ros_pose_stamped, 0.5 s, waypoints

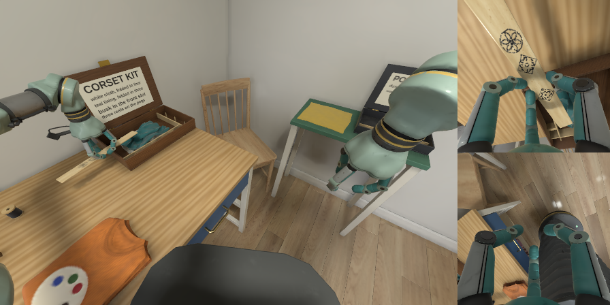R 397 -238 221, 16 0 -99, -99 0 -16, 40, tips 0 -28 147, 24 14 147, -24 14 147. L 533 526 111, -1 1 -100, 32 95 0, 29, tips 0 32 147, 13 -14 143, -11 -14 143. Base. Camera 120 5 550, 72 8 -69, 11 -99 0
right_pose: {position: {x: 0.3975, y: -0.2380, z: 0.2209}, orientation: {x: -0.705, y: 0.705, z: -0.057, w: 0.059}}
right_gripper: {position: 0.0404}
right_thumb: {thumb_x: 0.0000, thumb_y: -0.0285, thumb_z: 0.1466}
right_index: {index_x: 0.0245, index_y: 0.0138, index_z: 0.1467}
right_middle: {middle_x: -0.0241, middle_y: 0.0144, middle_z: 0.1469}
left_pose: {position: {x: 0.5335, y: 0.5256, z: 0.1106}, orientation: {x: -0.164, y: -0.986, z: -0.002, w: 0.007}}
left_gripper: {position: 0.0295}
left_thumb: {thumb_x: 0.0000, thumb_y: 0.0317, thumb_z: 0.1472}
left_index: {index_x: 0.0128, index_y: -0.0136, index_z: 0.1428}
left_middle: {middle_x: -0.0115, middle_y: -0.0136, middle_z: 0.1427}
base: {forward: 0.0000, left: 0.0000, turn_left: 0.000}

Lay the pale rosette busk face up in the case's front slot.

right_pose: {position: {x: 0.3861, y: -0.2316, z: 0.2270}, orientation: {x: -0.705, y: 0.703, z: -0.064, w: 0.061}}
right_gripper: {position: 0.0411}
right_thumb: {thumb_x: 0.0000, thumb_y: -0.0290, thumb_z: 0.1465}
right_index: {index_x: 0.0246, index_y: 0.0138, index_z: 0.1467}
right_middle: {middle_x: -0.0253, middle_y: 0.0148, middle_z: 0.1467}
left_pose: {position: {x: 0.5227, y: 0.5319, z: 0.1135}, orientation: {x: -0.163, y: -0.987, z: 0.000, w: 0.000}}
left_gripper: {position: 0.0145}
left_thumb: {thumb_x: 0.0000, thumb_y: 0.0139, thumb_z: 0.1411}
left_index: {index_x: 0.0126, index_y: -0.0029, index_z: 0.1407}
left_middle: {middle_x: -0.0103, middle_y: -0.0010, middle_z: 0.1397}
base: {forward: 0.0436, left: -0.0171, turn_left: -0.096}
